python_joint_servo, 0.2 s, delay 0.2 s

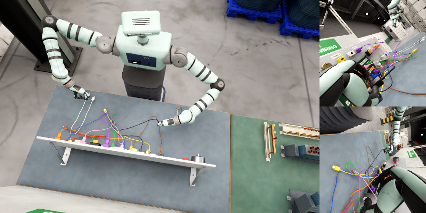R joints 66 117 -73 127 154 -39 -93, 396 -333 222, 49 0 -87, 0 100 0, 19, tips 14 18 91, 14 61 91, 5 36 62. L joints 31 73 -38 112 -61 32 117, 453 182 136, 13 -51 -85, -47 73 -50, 2, tips 15 -29 91, 15 -49 92, 5 -37 53. Torso joints 237. Base. Camera 762 159 1290, -36 0 -93, -15 99 6
right.servo_j([1.144, 2.038, -1.269, 2.213, 2.679, -0.675, -1.628])
right.gripper.move(0.019)
right.move_thumb(0.014, 0.018, 0.091)
right.move_index(0.014, 0.061, 0.091)
right.move_middle(0.005, 0.036, 0.062)
left.servo_j([0.538, 1.270, -0.662, 1.952, -1.066, 0.561, 2.047])
left.gripper.move(0.002)
left.move_thumb(0.015, -0.029, 0.091)
left.move_index(0.015, -0.049, 0.092)
left.move_middle(0.005, -0.037, 0.053)
torso.move(0.237)
base.move(0.000, 0.000, 0.000)

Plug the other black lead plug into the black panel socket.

right.servo_j([1.144, 2.038, -1.270, 2.212, 2.681, -0.676, -1.630])
right.move_thumb(0.014, 0.017, 0.090)
right.move_middle(0.005, 0.036, 0.063)
left.servo_j([0.558, 1.266, -0.686, 1.962, -1.083, 0.539, 2.080])
left.gripper.move(0.000)
left.move_thumb(0.018, -0.049, 0.076)
left.move_index(0.020, -0.029, 0.076)
left.move_middle(0.005, -0.037, 0.052)
base.move(0.000, 0.006, 0.000)
